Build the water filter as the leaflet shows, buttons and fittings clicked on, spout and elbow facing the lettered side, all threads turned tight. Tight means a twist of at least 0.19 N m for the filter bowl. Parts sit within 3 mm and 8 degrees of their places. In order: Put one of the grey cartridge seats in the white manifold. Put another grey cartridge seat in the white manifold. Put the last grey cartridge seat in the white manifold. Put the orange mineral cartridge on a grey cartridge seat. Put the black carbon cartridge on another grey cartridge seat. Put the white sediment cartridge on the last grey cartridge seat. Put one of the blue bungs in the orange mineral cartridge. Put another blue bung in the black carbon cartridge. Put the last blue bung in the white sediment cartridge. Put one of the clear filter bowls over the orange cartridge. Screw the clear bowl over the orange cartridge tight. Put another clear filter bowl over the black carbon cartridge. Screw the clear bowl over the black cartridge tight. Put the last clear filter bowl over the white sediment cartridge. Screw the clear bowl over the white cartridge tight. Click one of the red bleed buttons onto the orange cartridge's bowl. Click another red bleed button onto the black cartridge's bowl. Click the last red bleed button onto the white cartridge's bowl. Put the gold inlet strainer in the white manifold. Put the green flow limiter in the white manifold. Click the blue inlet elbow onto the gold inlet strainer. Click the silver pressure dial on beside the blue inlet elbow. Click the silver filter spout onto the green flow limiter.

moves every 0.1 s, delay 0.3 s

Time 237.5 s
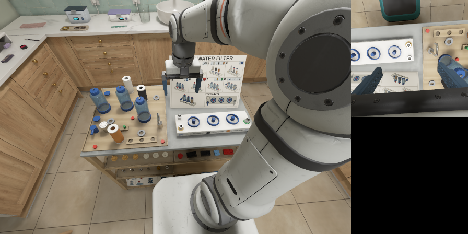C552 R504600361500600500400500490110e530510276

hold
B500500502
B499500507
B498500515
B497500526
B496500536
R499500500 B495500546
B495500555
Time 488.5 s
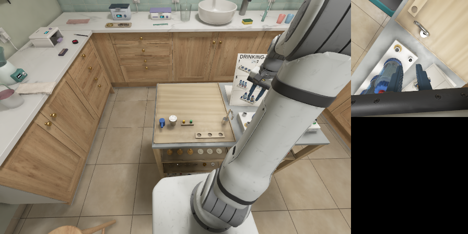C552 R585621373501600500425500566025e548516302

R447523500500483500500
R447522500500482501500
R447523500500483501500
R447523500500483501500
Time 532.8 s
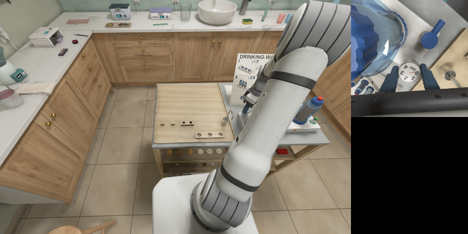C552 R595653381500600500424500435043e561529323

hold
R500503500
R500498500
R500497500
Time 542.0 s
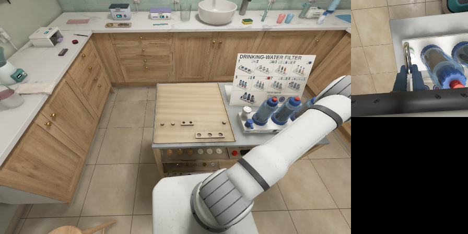C552 R687633370500600500400500498009e608567321

hold
R500500500
R500497500
hold
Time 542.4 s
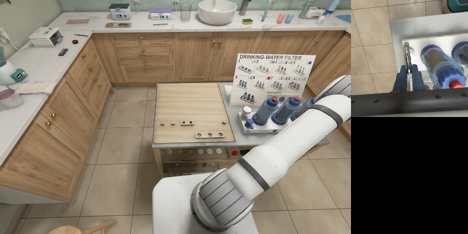C552 R687633370500600501400500498009e608567321

R499498499
R499501499
R499504500
hold
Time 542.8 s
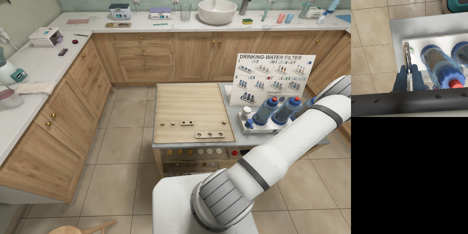C552 R687632369500600500400500498009e608567321

R500502500
hold
hold
R500499500
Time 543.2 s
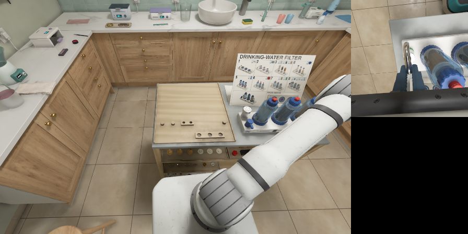C552 R687633369500600500400500498009e608566321

R500497500
hold
R500498500
R500502501
R500504501
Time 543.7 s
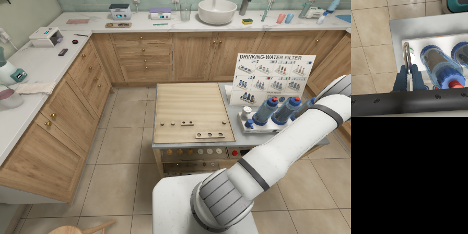C552 R686633369500600500400500498009e608566320

R500504500
hold
hold
hold
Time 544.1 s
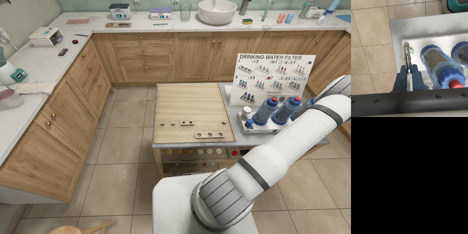C552 R686633370500600500400500498009e608567321

R500506500
R500512500
R500515500
R500512500
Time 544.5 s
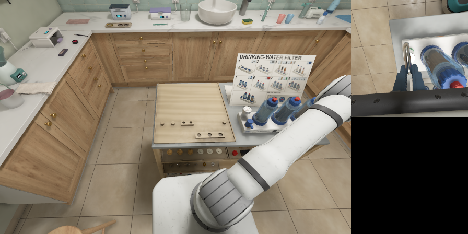C552 R687634369500600500400500498009e608567320

R500510500
R500512500
R500513500
hold
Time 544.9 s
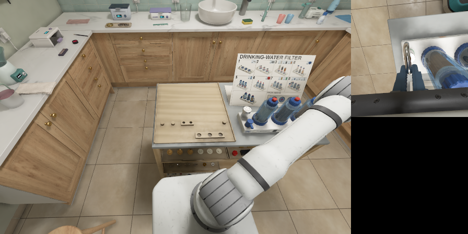C552 R687638370500600500400500498009e608568321

hold
R500504499
R500498499
R500497499
R500496499
